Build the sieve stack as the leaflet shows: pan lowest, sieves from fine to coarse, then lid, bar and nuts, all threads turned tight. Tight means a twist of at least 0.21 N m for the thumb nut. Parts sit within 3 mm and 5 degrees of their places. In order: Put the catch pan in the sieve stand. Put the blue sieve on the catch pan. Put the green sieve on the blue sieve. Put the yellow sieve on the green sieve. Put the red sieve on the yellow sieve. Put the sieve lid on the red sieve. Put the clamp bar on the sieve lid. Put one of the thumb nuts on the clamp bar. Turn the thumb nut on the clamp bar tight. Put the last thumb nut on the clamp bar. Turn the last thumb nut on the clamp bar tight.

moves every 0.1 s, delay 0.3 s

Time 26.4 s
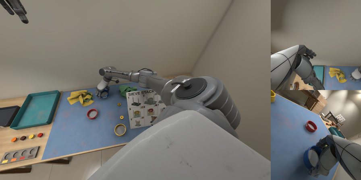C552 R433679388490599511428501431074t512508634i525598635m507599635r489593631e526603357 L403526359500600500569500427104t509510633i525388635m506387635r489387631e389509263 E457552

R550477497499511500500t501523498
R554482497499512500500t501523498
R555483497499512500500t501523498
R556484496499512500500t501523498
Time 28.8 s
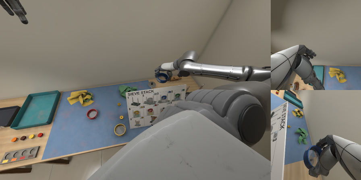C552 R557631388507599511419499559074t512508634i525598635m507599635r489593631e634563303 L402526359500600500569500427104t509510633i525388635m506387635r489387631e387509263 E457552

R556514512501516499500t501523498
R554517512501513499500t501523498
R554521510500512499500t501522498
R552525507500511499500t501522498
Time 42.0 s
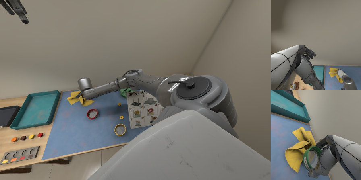C552 R403668380509599511424499565075t511505634i525595635m507596635r489591631e506600353 L403526359500600500569500427104t509510633i525388635m506387635r489387631e389509263 E457552

R550473502499520499500t500522499
R551473503499519499500t500522499
R552473504499519498500t500522499
R552473504500518498500t500522499
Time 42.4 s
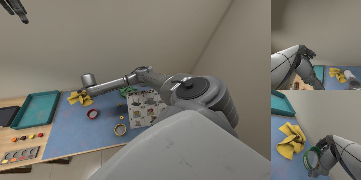C552 R422656381511599508445499584075t511505634i525595635m507596635r489591631e520599358 L403526359500600500569500427104t509510633i525388635m506387635r489387631e389509263 E457552

R552473504500517498500t500522499e531493507
R552474505499516499500t500522499e532490507
R552473506499515499500t500522499
R552474506499514498500t500522499
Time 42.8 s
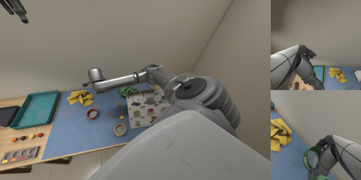C552 R443646383512599504468500595075t511505634i525595635m507596635r489591631e534598361 L402526359500600500569500427104t509510633i525388635m506387635r489387631e388509263 E457552

R553475506500512498500t500522499
R553475506500511498500t500522499
R553476506500510499500t500522499e540483502
R553477507499509499500t500522499e541480501
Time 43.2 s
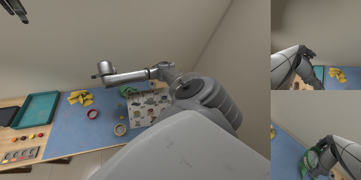C552 R464636386513599501487500599075t511505634i525595635m507596635r489591631e550595363 L402526359500600500569500427104t509510633i525388635m506387635r489387631e388509263 E457552

R555479507499507499500t500522499e544478497
R556480507499506499500t500522499e547476494
R556482506500505499500t500522499e549472491
R556484506500504499500t500522499e549468488
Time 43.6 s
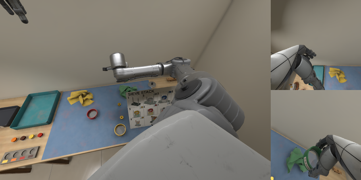C552 R485626389513599499499501600075t511505634i525595635m507596635r489591631e568587362 L402526359500600500569500427104t509510633i525388635m506387635r489387631e388509263 E457552

R556486506500503499500t500522499e551463484
R557488506500502499500t500522499e549456481
R557490505500502499500t500522499e549449477
R556491505t500522499e542445475
